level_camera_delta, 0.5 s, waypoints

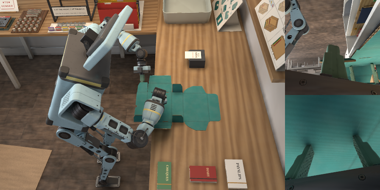R -12 1488 1201, -10 95 30, -95 0 -32, 72. L -102 1501 1432, -3 72 -70, 93 -24 -28, 0. Base. Camera 2265, -5 75 66, 100 7 0

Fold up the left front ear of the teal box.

R500512501500500500499 L499441443500500500500 B500500500
